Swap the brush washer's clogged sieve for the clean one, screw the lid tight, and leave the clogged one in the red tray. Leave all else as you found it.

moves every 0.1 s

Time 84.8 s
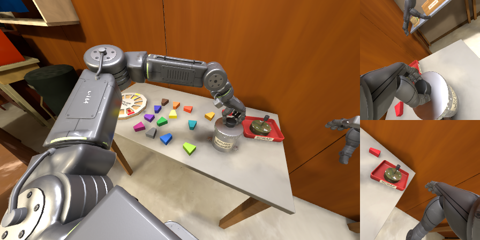C543 R608576300500600501554499584081t513469590i518610590m503610592r489610588l474605570e613527206 L546585333500600500400500504033t513483604i517438605m502437606r490445602l477443592e449533332

R484499507501494499500 L499498500t499500500i500501500m500501500r500501500
R471499514503489498500 L498493501t500501500i500499500m500499500r500499500l500499500
R459499521505484497500 L496484502t500501500i500498500m500498500r500498500l500498500
R449498526507481497500 L487476508t500501500i500498500m500498500r500497500l500497500
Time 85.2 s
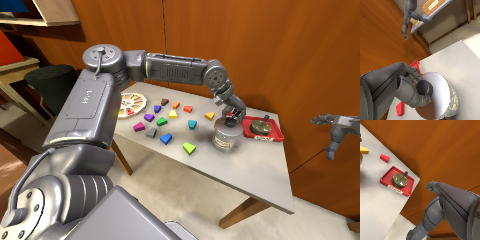C543 R599576305502600504542495590081t512469589i518610590m503610591r489611588l474605570e612526209 L546582333500600500400500504038t513485605i517435606m502435606r490444602l477442592e448533332

R442498529508479497500e492493530 L474475517t500502500i500498500m500497500r500496500l500496500
R439498530508479498500e490492533 L461481526500496500500t500509499i500493499m500493499r500489500l500487500
R438498531508479499500e488493536 L452488534500490500500t499511500i500490500m501490500r500488500l500486500
R438498532508479499500 L447495537500482501500t499508500i500493500m501494500r500487500
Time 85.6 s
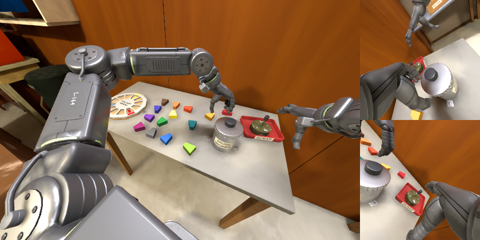C543 R583575314503599512523487597081t512469589i518610590m503610591r489611588l474605570e609523219 L536576341501600500400501500050t513492604i517429605m502429606r490435602l477430592e439534331

R438499532508478500500 L445498538500474501500i500498500m501498500e455502487
R439499531508478500500 L445499538500469501500l500498499
R439499531508478501500 L445499538500466500500
R441500530508479501500 L445499538500465500500t500499500
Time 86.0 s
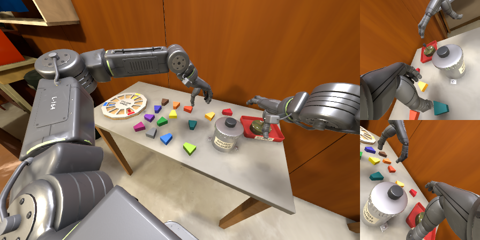C543 R560575327499598522496478598081t512469589i518610590m503610591r489611588l474605570e605523232 L516576355501600499406500465056t512495604i517427605m503426606r490427602l477425591e424535327

R443504530508479501500e483508538 L445500539500464500500
R453511525508480502500e487513533 L446500538501464501500
R468520517507482502500 L448499537501464501500
R473523511508487503500 L453499533501467501500
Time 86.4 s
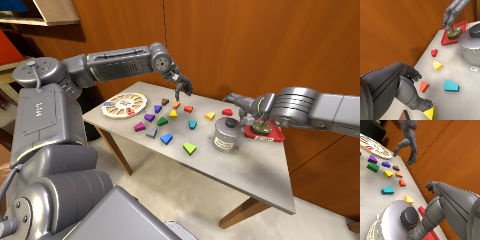C543 R546579335493596528475471592081t512469589i518610590m503610591r489611588l474605570e601526242 L499576368501600500428500431055t512495604i517427605m503426606r490427602l477425591e414538322

R468522511509493503500 L461498528500471501500e489502493
R461518516509497503500 L472499520500479501500
R461516525 L484499511501487501500
R469514532
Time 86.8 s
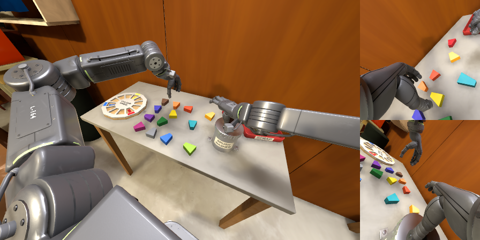C543 R534585342489593535472463589081t512468589i518610590m503610591r489611588l474605570e598536251 L490576375500600500445500416055t512495604i517427605m503426606r490427602l477425591e411539320

R479509536
R494508540 L500499499500500500500
R508508544t501501501 L501500500
R526507542t501501501
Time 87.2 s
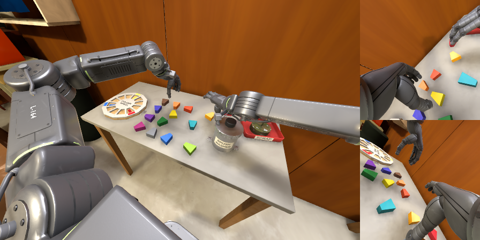C543 R532586355489594533472465589081t515468588i518610590m503610591r489611588l474605570e589536261 L490576375500600500446500416055t512495604i517427605m503426606r490427602l477425591e411539321

R543506533
R554506516
R558505495t492501502e526501479
R550506473t490501501
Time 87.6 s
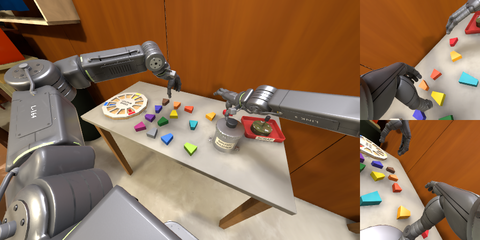C543 R547586358489594533473465590081t520472591i518610590m503610591r489611588l474605570e590534259 L491576375500600500446500416055t512495604i517427605m503426606r490427602l477425591e412539320

R535507454t488498499
R511508447t490496497
R487507450t493496498
R467507464
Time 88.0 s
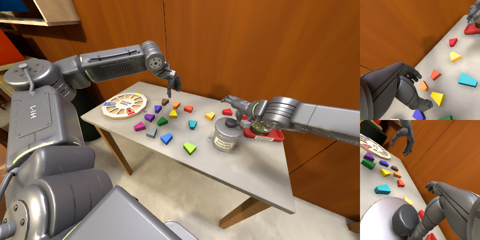C543 R548586343490594534472465589081t506472591i518610590m503610591r489611588l474605570e601535249 L490576375500600500446500416055t512495604i517427605m503426606r490427602l477425591e411539320

R455507482t497496497
R451507503t504495497
R454505525t509496499
R469505544t512496500
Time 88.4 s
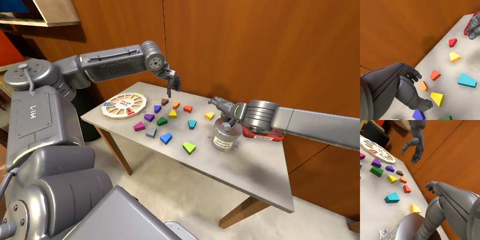C543 R533587345490594534472465589081t503469588i518610590m503610591r489611588l474605570e597538255 L490575375500600500446500416055t512495604i517427605m503426606r490427602l477425591e411539321

R489506554t511497499
R514506551t511497499
R535506540t511497499e490503509
R548505522t511498499e506502496
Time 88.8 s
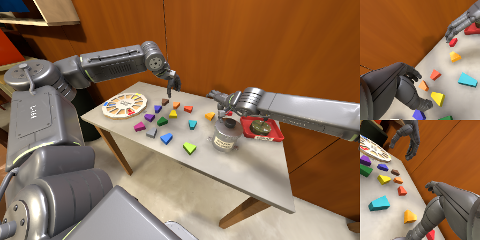C543 R535587358490594533472466590081t513468588i518610590m503610591r489611588l474605570e588537262 L490576375500600500446500416055t512495604i517427605m503426606r490427602l477425591e411539321

R555506503t506499499e522503483
R551506482
R540506461t491499499
R520505448t486496498
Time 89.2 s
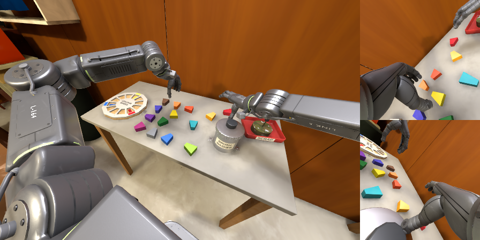C543 R550586352489593534474464590081t531485597i518610590m503610591r489611588l474605570e596535254 L491576375501600500446500416055t512495604i517427605m503426606r490427602l477425591e412539319

R498504445t484487492
R487504450500498499500t483472483
R487503460495498498500t489455473
R502497498501500500500t507462486i500484510m500485509r500482510l501490511 B500500500
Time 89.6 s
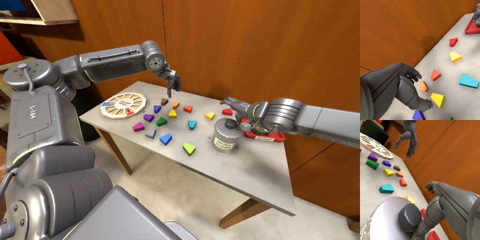C543 R546587339490595530472468590081t503473591i518609590m503610591r489611588l474605570e601535246 L490576374500600500446500416055t512494604i517427605m503426606r490427602l477425591e410538319

Rt511504502i500466515m500468513r500469514l503473521
Rt507526513m500470512r500470512l502474519
Rt504526511i500479507r500482505
Rt506525509i500492502m500490502r500491502l501493503
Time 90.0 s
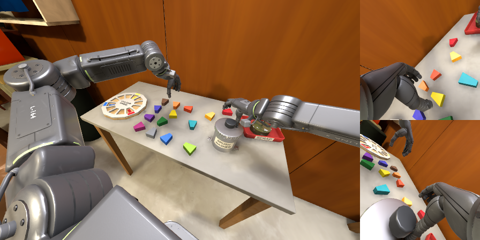C543 R549585345490594534473465590078t508487601i518576605m503579605r489579602l476579590e601536248 L490576375500600500446500416055t512494604i517427605m503426606r490427602l477425591e410539320

Rt506521504l501497501
Rt507520499i500499500
Rt509515498
R500500500t509503499i500505500m500505500r500504500l500504498
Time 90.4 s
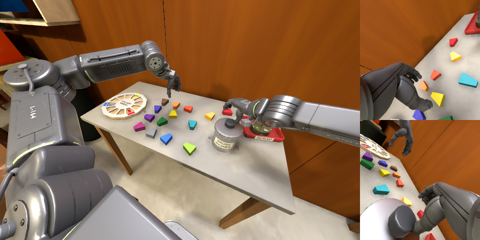C543 R549585345490594534473465590056t510507602i518575606m503575605r489576603l477577591e601536248 L490576375500600500446500416055t512494604i517427605m503426606r490427602l477425591e410539320

R504497496t508492503i500511500m500511500r500510500l499508496 L499500499
R507496493500501500500t508483501i500515498m500516499r500515499l499511495
R505498490497501499500t508476496i500516494m500517496r500517496l499514491
R500501486492501498500t507472490i500515492m500515493r500518492l500515489e494483499
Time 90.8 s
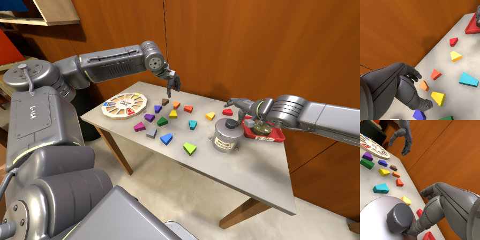C543 R551585343490594533473466590081t515490603i518591604m503593603r489593601l476590584e602535246 L490576375500600500446500416055t512494604i517427605m503426606r490427602l477425591e410539319

R494505482487500496500t506468482i500518488m500518489r500515491l499514487e488477503
R490508481484500495500t499477480i500517487m500512491r500514490l498513487e485477506
R489509482482499494500t495492491i500512490m500511492r500509492
R489508483482499494500t494499497i500506494r500506494
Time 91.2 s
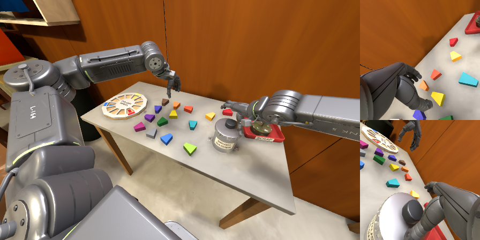C543 R549588338495598518472481594081t517468589i518608592m503607593r489608590l475602573e598529248 L490576375500600500446500416055t512494604i517427605m503426606r490427602l477425591e410539320

R492506487484499495500l499503496
R495503490487499496500
R497501494t499500500
hold
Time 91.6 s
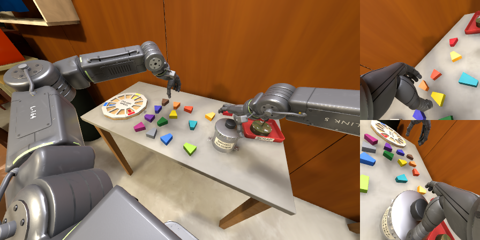C543 R547589334499600502470498595081t513468589i518610590m503610591r489611587l475604572e595527250 L490576375500600500446500416055t512494604i517427605m503426606r490427602l477425591e411539320

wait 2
R500500498
hold
R500501498t500503503i500497503m500497503r500497503l501496504
R500506497t500505504i500495504m500495504r500495505l501495505
R501511496t500505504l501495505
